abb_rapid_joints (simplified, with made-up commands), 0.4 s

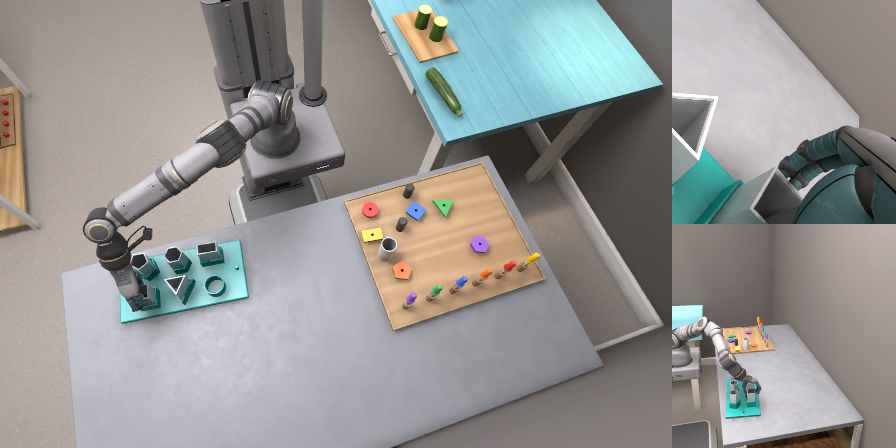R joints 34 57 -48 65 79 66 -88, 427 -444 906, 0 -1 -100, 100 -9 0, 37, tips 13 14 104, 20 64 105, 5 63 105. Torso joints 516. Base. Camera 843 -128 1988, -38 17 -91, 33 94 4
MoveAbsJ [34.0,57.3,-47.6,65.2,79.2,66.2,-87.5], v10, fine, tool0;
g_MoveTo 36.6;
Set_thumb [12.7,14.2,104.4];
Set_index [19.8,63.5,105.2];
Set_middle [5.4,63.2,105.2];
Set_torso [516.2];
Set_base [0.0,0.0,0.0];

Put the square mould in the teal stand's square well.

MoveAbsJ [27.9,49.5,-50.0,72.0,75.4,66.4,-85.5], v150, fine, tool0;
g_MoveTo 59.4;
Set_thumb [12.6,1.6,104.4];
Set_index [19.9,76.7,105.1];
Set_middle [5.4,76.4,105.3];
Set_base [-0.1,-0.1,0.0];
